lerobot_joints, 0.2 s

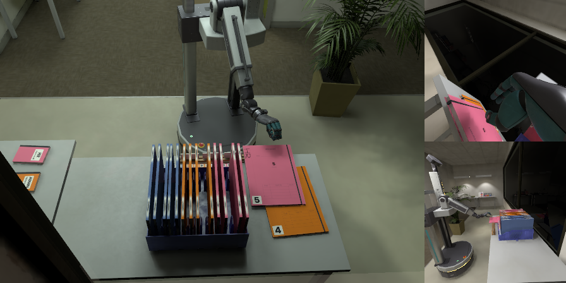R joints -3 52 71 -27 40 6, 697 103 89, 80 12 -59, 51 40 76, 25, tips 15 28 122, 21 68 123, 4 68 123, -12 69 120, -27 70 108. Torso joints 713. Base. Camera 1700 -516 1359, -63 18 -76, 24 97 3
{"j1.pos": -2.8, "j2.pos": 52.4, "j3.pos": 71.0, "j4.pos": -26.7, "j5.pos": 39.8, "j6.pos": 6.1, "grip.pos": 27, "thumb_x.pos": 15.3, "thumb_y.pos": 27.6, "thumb_z.pos": 122.2, "index_x.pos": 21.1, "index_y.pos": 68.2, "index_z.pos": 123.0, "middle_x.pos": 3.9, "middle_y.pos": 67.8, "middle_z.pos": 122.7, "ring_x.pos": -12.4, "ring_y.pos": 68.5, "ring_z.pos": 119.9, "little_x.pos": -27.3, "little_y.pos": 70.0, "little_z.pos": 107.7, "t1.pos": 712.9, "forward.pos": 0.0, "left.pos": 0.0, "turn_left.pos": 0.0}

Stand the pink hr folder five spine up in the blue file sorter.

{"j1.pos": -8.0, "j2.pos": 49.0, "j3.pos": 59.4, "j4.pos": 2.3, "j5.pos": 43.2, "j6.pos": -10.3, "grip.pos": 27, "thumb_x.pos": 15.4, "thumb_y.pos": 27.3, "thumb_z.pos": 122.2, "index_x.pos": 21.1, "index_y.pos": 68.2, "index_z.pos": 122.6, "middle_x.pos": 3.9, "middle_y.pos": 68.0, "middle_z.pos": 122.7, "ring_x.pos": -12.4, "ring_y.pos": 68.5, "ring_z.pos": 119.9, "little_x.pos": -27.1, "little_y.pos": 70.7, "little_z.pos": 107.4, "t1.pos": 712.9, "forward.pos": 0.0, "left.pos": 0.0, "turn_left.pos": 0.0}
